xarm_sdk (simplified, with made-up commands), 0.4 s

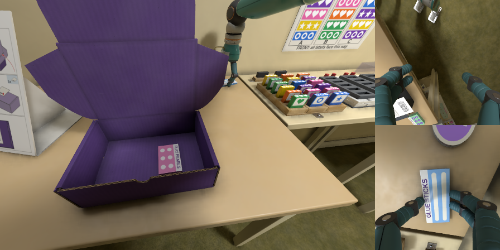R 495 -575 777, 0 0 -100, 94 -33 0, 44, tips 0 -32 145, 12 29 146, -12 29 146. L 328 327 926, -3 1 -100, -50 86 2, 90, tips 0 54 146, 12 -53 146, -12 -54 146. Base. Head -42 42. Camera 170 -56 1037, 55 -50 -67, -67 -74 0
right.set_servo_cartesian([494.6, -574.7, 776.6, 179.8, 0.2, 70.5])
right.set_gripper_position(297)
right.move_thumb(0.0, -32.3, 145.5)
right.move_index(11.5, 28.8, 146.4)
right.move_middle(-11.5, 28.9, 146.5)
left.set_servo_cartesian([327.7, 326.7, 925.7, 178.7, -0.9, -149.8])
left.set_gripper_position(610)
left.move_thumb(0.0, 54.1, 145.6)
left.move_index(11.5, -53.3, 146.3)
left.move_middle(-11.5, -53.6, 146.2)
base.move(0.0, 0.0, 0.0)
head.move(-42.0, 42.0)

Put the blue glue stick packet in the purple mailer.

right.set_servo_cartesian([460.4, -551.0, 826.6, 180.2, -1.1, 83.0])
right.set_gripper_position(196)
right.move_thumb(0.0, -25.4, 144.1)
right.move_index(11.5, 24.0, 145.9)
right.move_middle(-11.5, 24.1, 145.9)
left.set_servo_cartesian([328.0, 326.5, 926.0, 178.7, -0.9, -149.8])
left.set_gripper_position(611)
left.move_thumb(0.0, 54.5, 145.5)
left.move_index(11.5, -53.4, 146.4)
left.move_middle(-11.5, -53.7, 146.3)
base.move(-0.1, 0.1, 0.0)
head.move(-41.9, 42.0)
